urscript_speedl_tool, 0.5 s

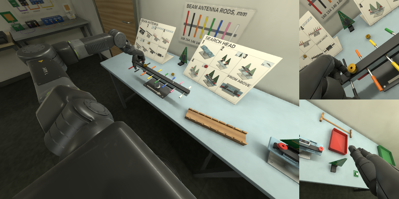R 545 219 -208, -1 99 -10, 93 5 38, 30, tips 56 104 75, 27 143 97, 4 153 102, -18 144 97, -40 123 85. L -80 393 604, 0 100 0, -72 0 -69, 30, tips 15 -15 125, 14 -77 125, 6 -43 74, -10 -40 66, -22 -39 59. Base. Head 45 50. Camera 542, -2 79 62, 100 2 0

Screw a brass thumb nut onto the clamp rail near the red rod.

speedl(in_tool([0.001, 0.000, 0.000, 0.00, 0.00, 0.00]), a=5) # right
rq_move(177) # right
set_thumb([0.000, 0.000, 0.000]) # right
set_index([0.000, 0.000, 0.000]) # right
set_middle([0.000, 0.000, 0.000]) # right
set_ring([0.000, 0.000, 0.000]) # right
set_little([0.000, 0.000, 0.000]) # right
speedl(in_tool([0.029, -0.021, 0.001, 0.00, 0.00, 0.00]), a=5) # left
rq_move(166) # left
set_thumb([0.000, 0.000, 0.000]) # left
set_index([0.002, 0.000, 0.000]) # left
set_middle([0.000, 0.000, 0.000]) # left
set_ring([0.000, 0.000, 0.000]) # left
set_little([0.000, 0.000, 0.000]) # left
set_base([0.000, 0.000, 0.000])
set_head([0.00, 0.00])
